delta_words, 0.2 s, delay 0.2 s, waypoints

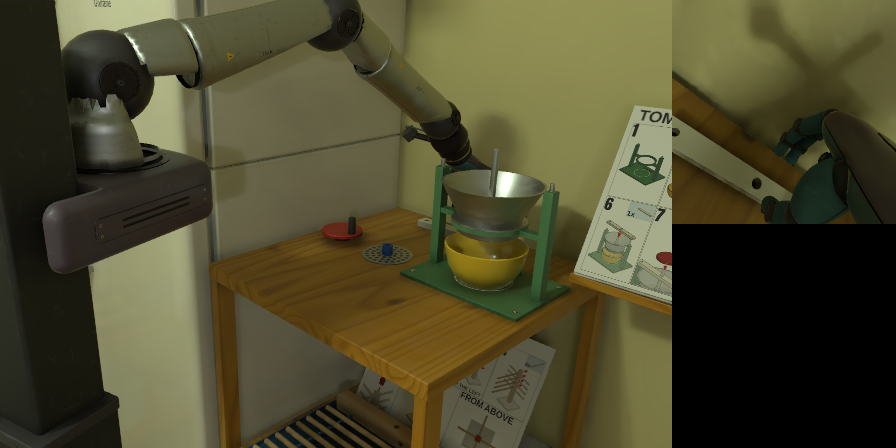R 288 417 1282, 6 100 -6, 73 0 68, 42, tips 15 18 124, 24 76 125, 6 75 125, -10 40 66, -21 39 60. Base. Camera 483, 0 33 94, 100 -1 0

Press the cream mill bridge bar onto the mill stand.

R down 40 close 1t500500500i500500500m500500500r500500500l500500500 B500500500
